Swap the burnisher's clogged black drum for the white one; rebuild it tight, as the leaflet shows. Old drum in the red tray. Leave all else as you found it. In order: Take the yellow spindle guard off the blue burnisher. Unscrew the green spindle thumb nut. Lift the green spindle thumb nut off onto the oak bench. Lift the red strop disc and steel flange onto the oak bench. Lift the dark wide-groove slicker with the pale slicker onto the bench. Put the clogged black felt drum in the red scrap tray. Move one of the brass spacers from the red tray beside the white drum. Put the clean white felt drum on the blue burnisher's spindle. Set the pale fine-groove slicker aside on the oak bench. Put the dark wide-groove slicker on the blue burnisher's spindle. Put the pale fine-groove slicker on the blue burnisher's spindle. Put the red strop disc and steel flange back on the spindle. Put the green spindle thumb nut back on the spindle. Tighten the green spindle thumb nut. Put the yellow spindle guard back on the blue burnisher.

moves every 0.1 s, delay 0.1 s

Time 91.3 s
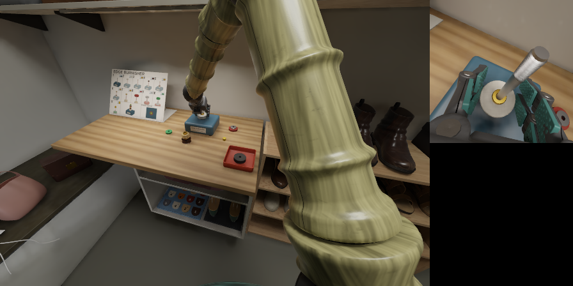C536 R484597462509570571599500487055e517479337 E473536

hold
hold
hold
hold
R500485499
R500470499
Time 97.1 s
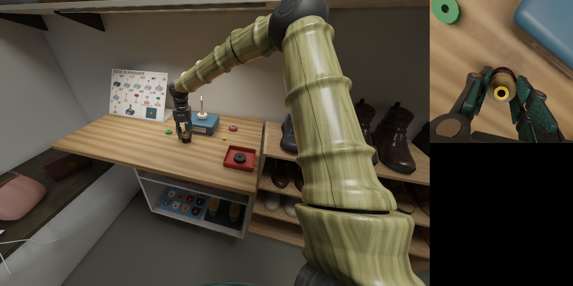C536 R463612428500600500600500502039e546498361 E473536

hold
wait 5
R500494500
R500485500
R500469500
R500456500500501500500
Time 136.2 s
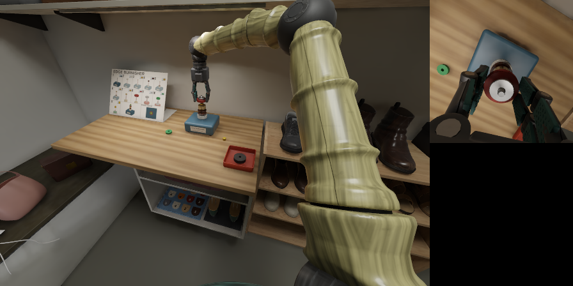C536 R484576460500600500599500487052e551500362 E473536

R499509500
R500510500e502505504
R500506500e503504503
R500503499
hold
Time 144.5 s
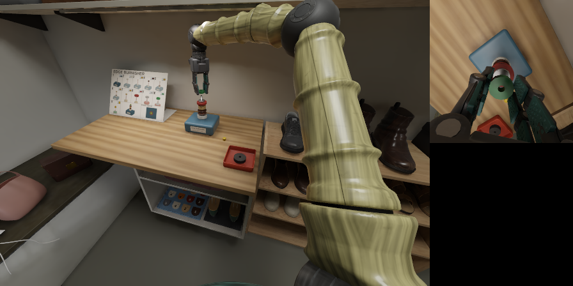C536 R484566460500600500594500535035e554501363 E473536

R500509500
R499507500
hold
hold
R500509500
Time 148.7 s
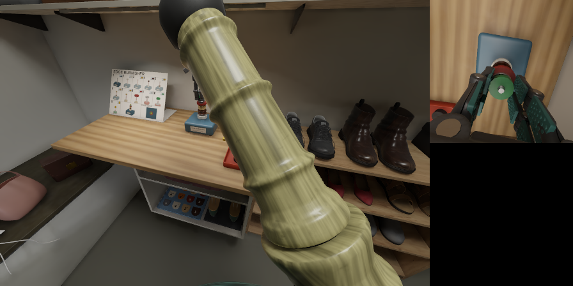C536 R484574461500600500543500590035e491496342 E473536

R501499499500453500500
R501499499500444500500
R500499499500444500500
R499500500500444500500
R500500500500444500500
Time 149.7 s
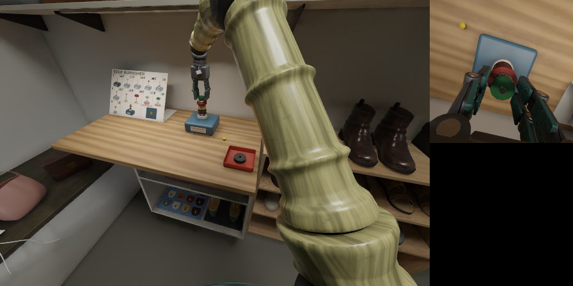C536 R484573460500600501402500520045e514489347 E473536

R500500500499445501500
R500499499500444501500
R500499500500444500500
R499499500500445500500
R499500500500444500500
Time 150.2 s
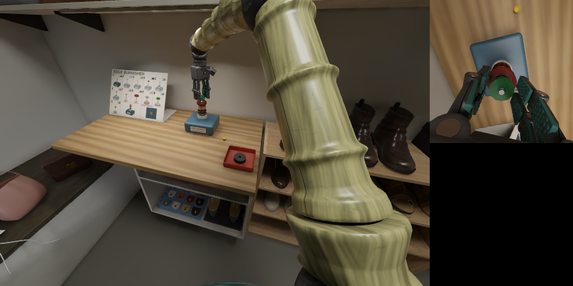C536 R485573461500600500434500425045e529489352 E473536

R500500499500444500500
R500500499499444500500
R499500500499444500500
R499500500500444500500
R500499500500444500500
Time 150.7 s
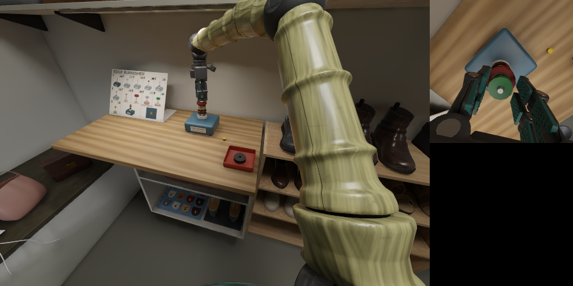C536 R484573460500600500532500405045e542494357 E473536

R500499499500444500500
R499500499499444500500
R499500499499444500500
R500500500500445500500
R500499500500449500500
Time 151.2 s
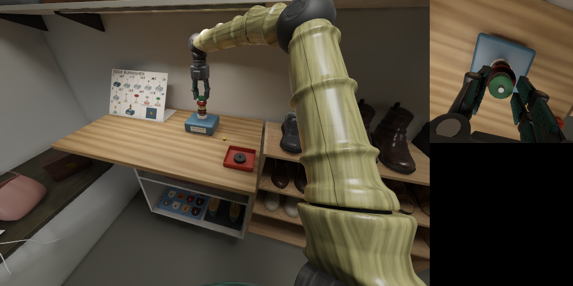C536 R484573460500600500598500481045e551500362 E473536

R500499499500468500500
R499500499500488500480
hold
hold
hold
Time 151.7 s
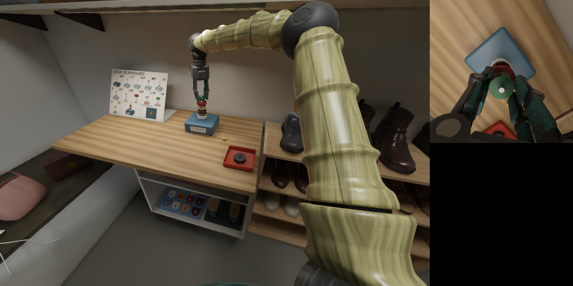C536 R484573460500600501595500530035e555503364 E473536

R500500500499504500500
R500500500500523500500
R500500500500544500500
R501500500500555500500e488489492
R501500500501556500500
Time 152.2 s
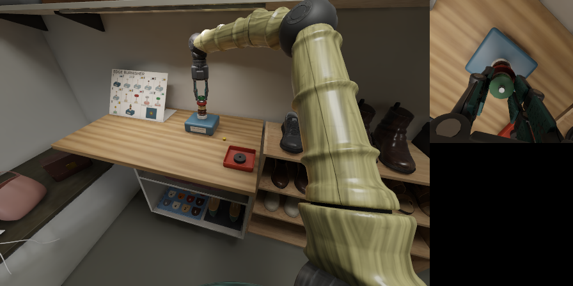C536 R484573460500600500600500497035e552501363 E473536

R501500500501556500500
R501500500501556500500
R501500500501557499500
R501500499501558499500
R501500499501558499500
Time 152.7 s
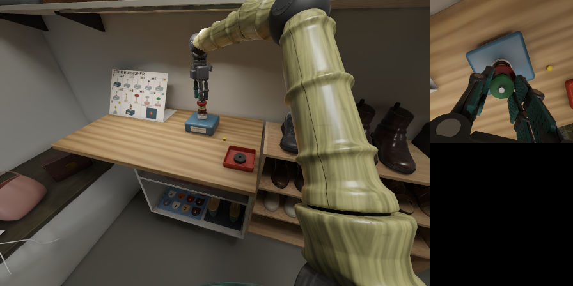C536 R484573461499600500546500411035e543495358 E473536

R502500499500558499500
R502500499500559499500
R502500499500559499500
R502500499500559499500
R502500498500559499500
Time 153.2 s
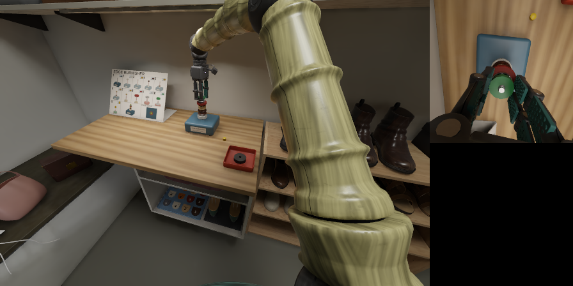C536 R484573461499600500443499418035e530490352 E473536

R502500498500559499500e474498490
R502500498500559499500
R502500498500559499500
R501500498500559499500
R501500498500559499500
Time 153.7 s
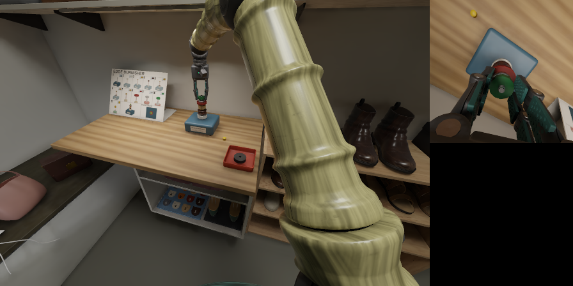C536 R484573461499600500401499513035e516489347 E473536

R501500498500558499500
R501500498500559500500
R501500499500559500500
R501500499500559499500
R501500499500559499500
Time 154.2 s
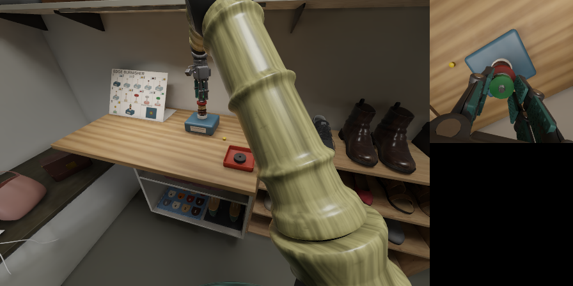C536 R484573461499600500466499594035e501491343 E473536

R501500499500559499500
R501500499500558500500
R500500500500541500500
R501500500500518499500
hold
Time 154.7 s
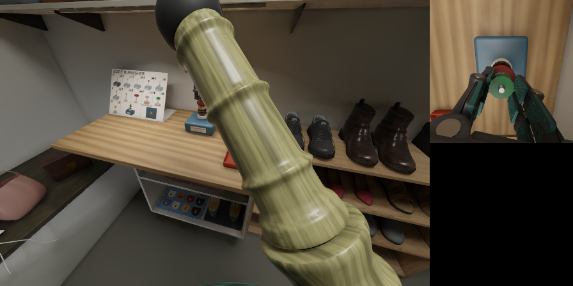C536 R485573460500600500561500580035e489497341 E473536

R501500500500500500500
R500500500
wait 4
R500500500500500500500
hold
hold
hold
R500500500500477500510
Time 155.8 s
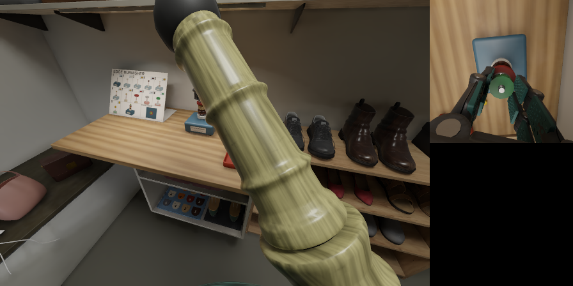C536 R484573460500600500564500577035e489497341 E473536

R501500500500454499500
R501500500500445500500
R500499500500445500500
R500499499500445500500
R499499499500445500500
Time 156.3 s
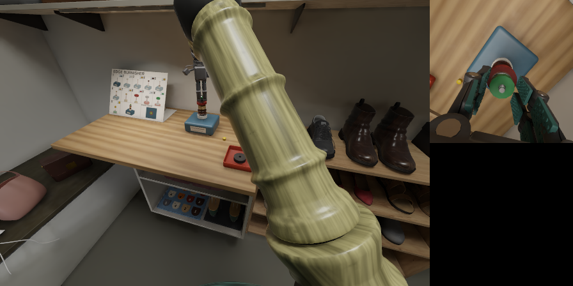C536 R484573461500600500484500599045e498493343 E473536

R500499500499445500500
R500500500499445500500
R500500500500446500500
R500499499500445500500
R500499499500445500500
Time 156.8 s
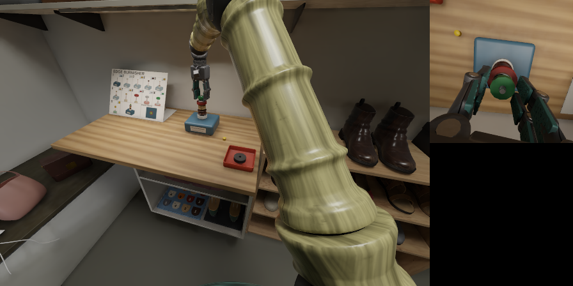C536 R485573460500600500407500537045e511489346 E473536

R500500500499445500500
R500500500499445500500
R499500500500445500500
R499499499500445501500
R499499499499445500500
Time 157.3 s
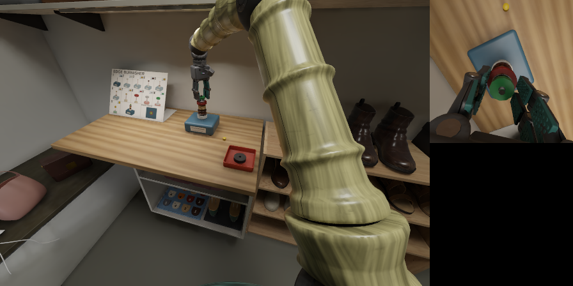C536 R484573460500600500421501439045e525489350 E473536

R500500500499445500500
R500500500500445500500
R500500500500446500500
R500499499500445500500
R499500500499445500500
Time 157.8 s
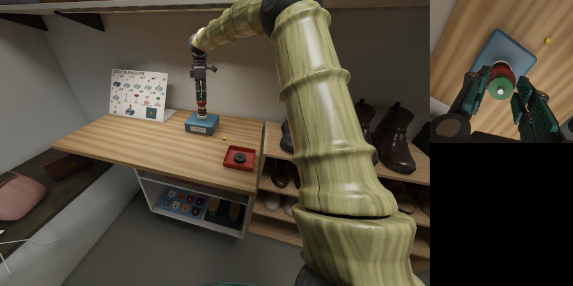C536 R484573461500600500512500401045e538492356 E473536

R500500500499446500500
R500500500500445500500
R499499499500445500500
R499500499499445500500
R499501500499449500500
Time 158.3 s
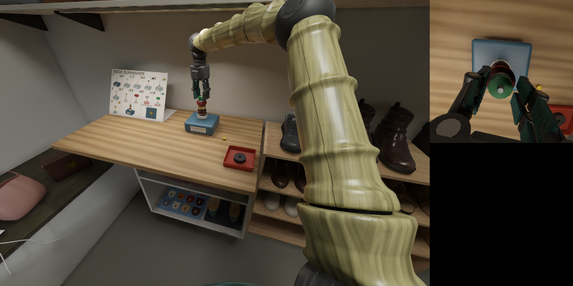C536 R484573460500600501591500459045e549498361 E473536

R500500500500468500500
R500499499500489501480
hold
hold
hold
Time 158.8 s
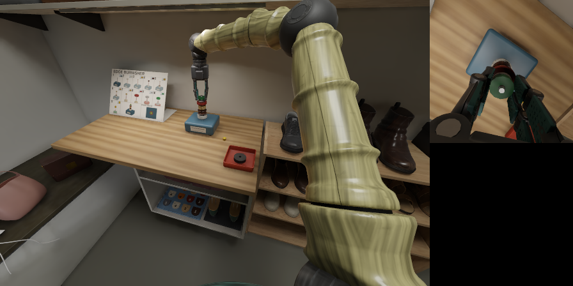C536 R484573460500600500600500497034e553501363 E473536

R501500500500504500500
R501500500500523500500
R501500499500544500500
R501500499500555499500
R501500499500558499500
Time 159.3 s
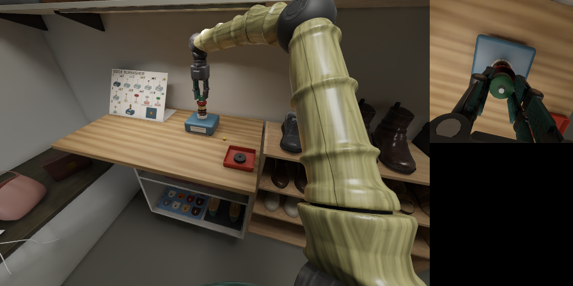C536 R484573460499600500589501455033e550499361 E473536

R501500499500558499500
R501500499500558499500e481490491
R501500499500559499500
R501500499500559499500
R501500499500559499500
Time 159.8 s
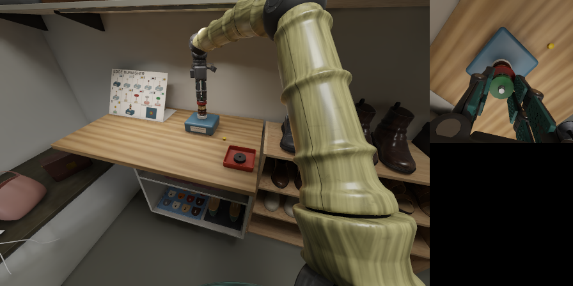C536 R484573461499600500503500400033e540493356 E473536

R501500499500558499500
R502500499500558499500
R502500499500559499500
R502500499500560499500
R501500499500559499500
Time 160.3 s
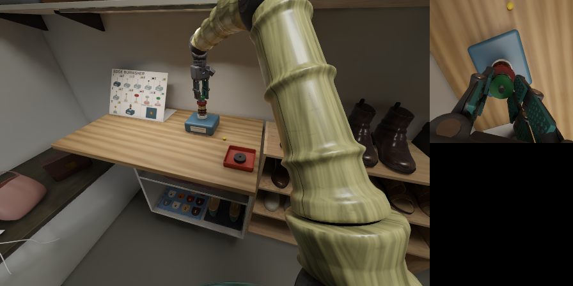C536 R484573461499600500414500450033e527489351 E473536

R501500499500559499500
R501500499500558500500
R501500499500559500500
R501500499500559499500
R501500499500559499500
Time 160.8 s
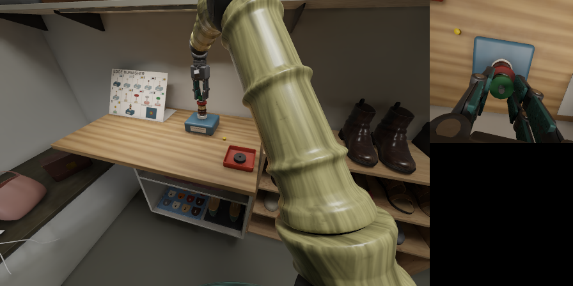C536 R484573461499600500415499553033e512489346 E473536

R501500499500558499500
R501500499500558499500
R501500499500559499500
R501500499500559499500
R501500499500558499500
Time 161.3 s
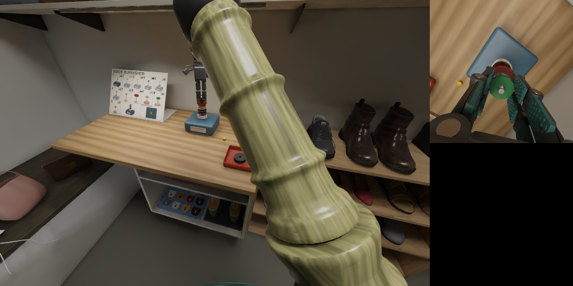C536 R484574461499600500507500600033e497493343 E473536

R501500499500558499500
R501500499500555499500
R501500499500537499500
R501500499500515499500
hold
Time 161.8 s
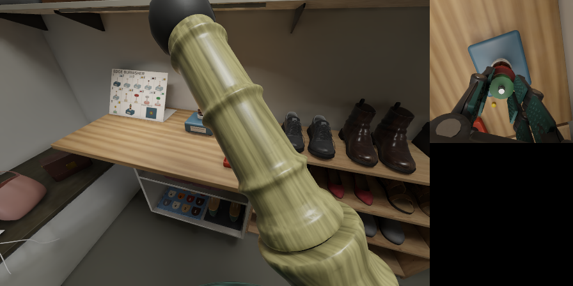C536 R484574460500600500580500560033e487498341 E473536

hold
R500499500500500500500
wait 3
R501500499500477499511
R501500499500454499500
R502500499500444500500
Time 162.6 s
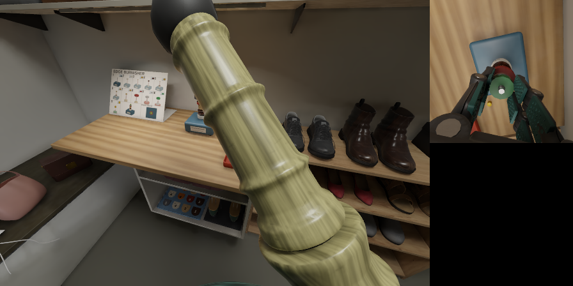C536 R484574460500600500565500576037e488498341 E473536

R500499500499442500500
R500499500500442500500
R499500500500442500500
R500499499500442500500
R500500500500441500500
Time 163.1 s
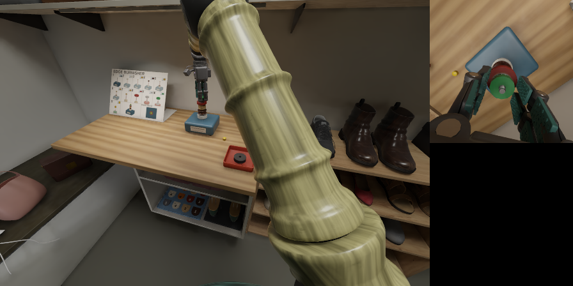C536 R484574460500600500463500593044e501492343 E473536

R500500500499442500500
R500499500499443500500
R500499499500442500500
R499500499500442500500
R499500500499442500500
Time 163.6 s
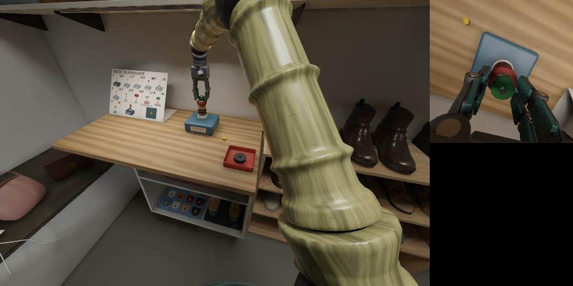C536 R485574460500600500401500510044e515489347 E473536

R500500500499442500500
R500500500500441500500
R500499499500441501500
R499499499499442500500
R500500500499443500500
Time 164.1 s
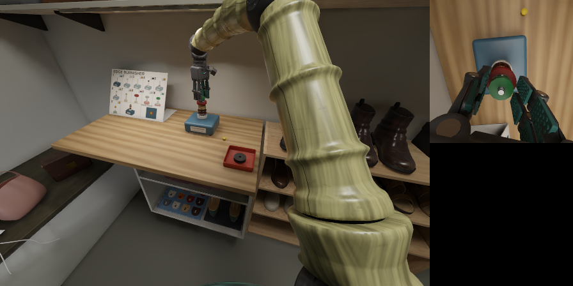C536 R485574460500600500445500416044e531490352 E473536

R500500500500442500500
R500500500500442501500
R499500499500442500500
R499500499500442500500
R500499500499443500500
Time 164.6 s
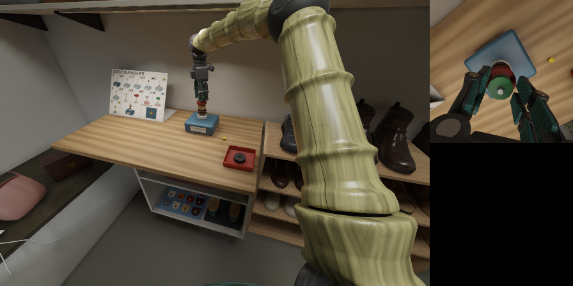C536 R484574460500600500549500413044e543494358 E473536

R500499500499445500500
R499501500500463500500
R500500499500486500481
R499498498
R499499499
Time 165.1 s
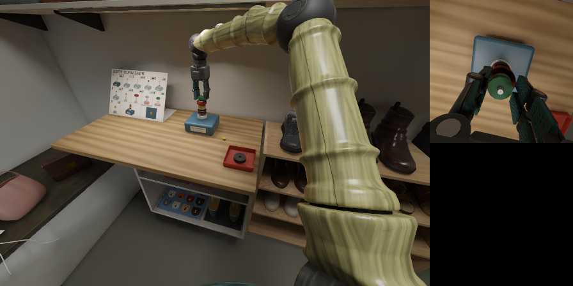C536 R484574460500600500592500461035e550499361 E473536

hold
R501499499500502500500
R501499499500519500500
R501500499500541500500
R501500499500554500500
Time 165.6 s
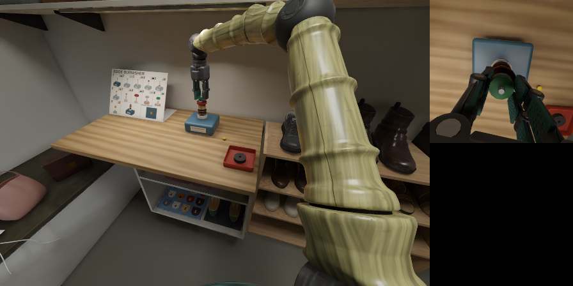C536 R484574460500600500583500444035e549498361 E473536

R501500499500559500500
R501500499500560500500
R501500499501559499500
R501500499501560499500
R501500499500561499500
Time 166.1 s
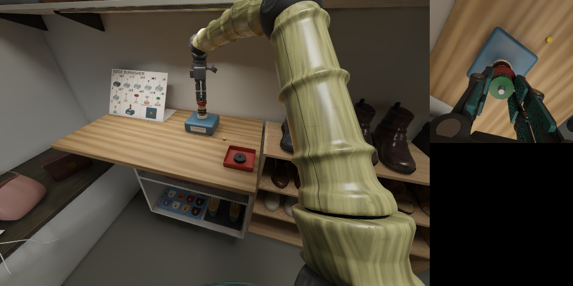C536 R484574461499600500491500400035e538492356 E473536

R501500499500560499500
R502500499500560499500
R502500499500560499500
R502500499500560499500
R501500499500559499500
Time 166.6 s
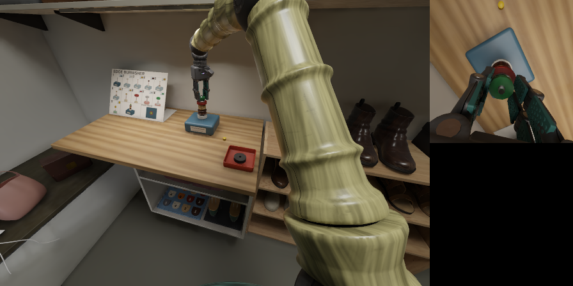C536 R484574461499600500407499463035e524489350 E473536

R501500499500560499500
R501500499500559499500
R501500499500559499500
R501500499500559499500
R501500499500560499500
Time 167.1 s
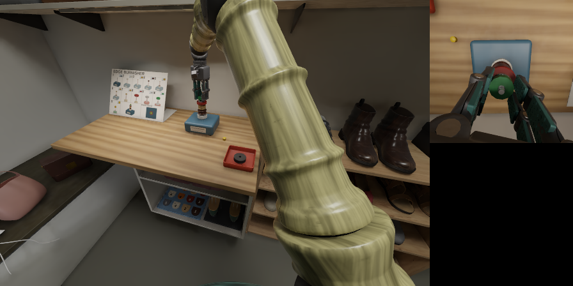C536 R484574461499600500424499566035e509490345 E473536

R501500499500560500500
R501500499500560500500
R501500499500560499500
R501500499500559499500
R501500499500559499500
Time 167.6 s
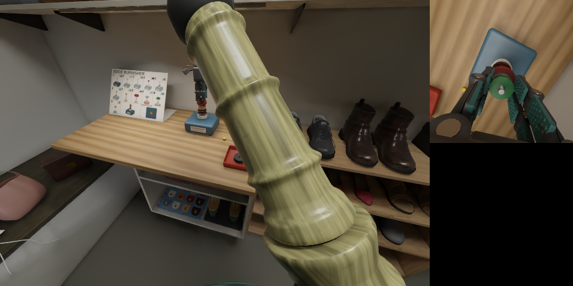C536 R484574461499600500525500597035e495494342 E473536

R501500499500557499500
R501500499500542499500
R501499499500519500500
R501499499500505500500
hold
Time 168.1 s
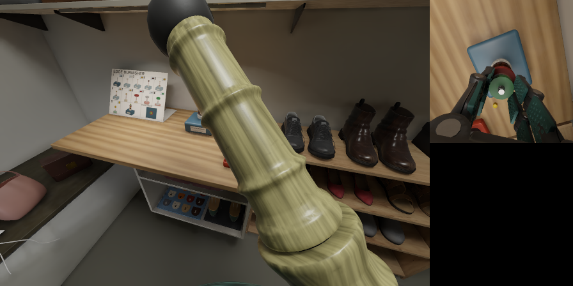C536 R484574460500600500581500558035e486499341 E473536

R500499499
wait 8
R501499499500477499510
R501500499500454499500
R501499500499445500500
R500499500499443500500
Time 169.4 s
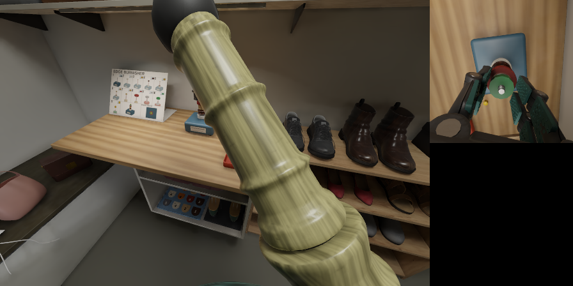C536 R485574460500600501558499581045e489497341 E473536

R500499500500442500500
R500499499500442500500
R500499500500442500500
R500500500500442500500
R500500500499442500500
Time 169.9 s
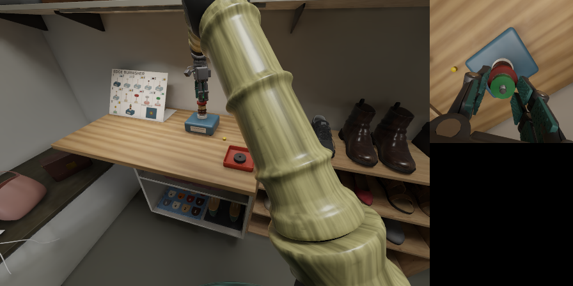C536 R485574460500600500455500589045e503491344 E473536

R500499499499441500500
R500499500500442501500
R499500500500442501500
R500500500500442500500
R500500500500442500500
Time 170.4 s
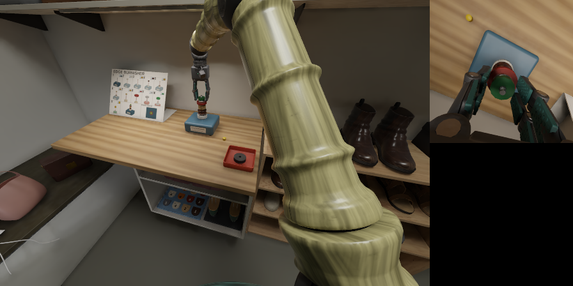C536 R484574461500600500400500502045e518489348 E473536

R500499499499442500500
R500499499499442500500
R499500500500442500500
R499500500500443500500
R500500499500443500500
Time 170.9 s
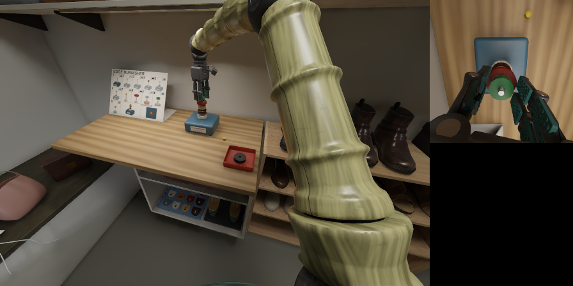C536 R485574460500600500453500412045e533490353 E473536

R500500499500442500500
R500500500499442500500
R499500500499442500500
R499500500500443500500
R500499499500445500500
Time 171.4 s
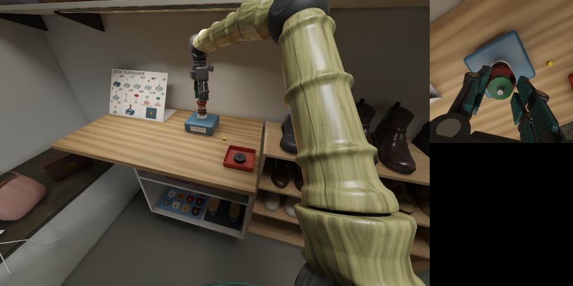C536 R484574460500600500555500417045e545496359 E473536

R500499499500464500500
R499500500500485501480
hold
hold
hold
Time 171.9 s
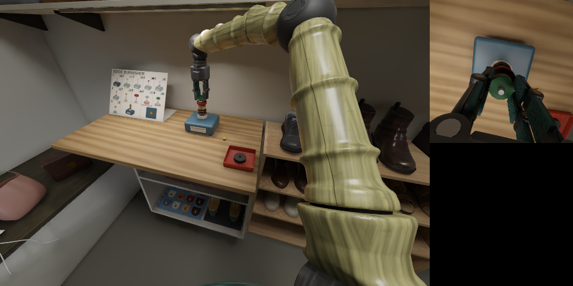C536 R484574461500600501591501458033e550499361 E473536

R500500499499502499500
R500500499500519500500
R500500499500540500500
R501500499500552500500
R501500499500554499500
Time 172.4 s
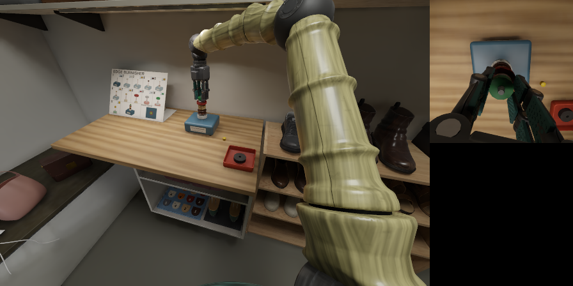C536 R484574461499600500575501434033e547497360 E473536

R501500499500554499500
R500500499500554499500
R501500499500555499500
R501500499500555499500
R501500499500555499500
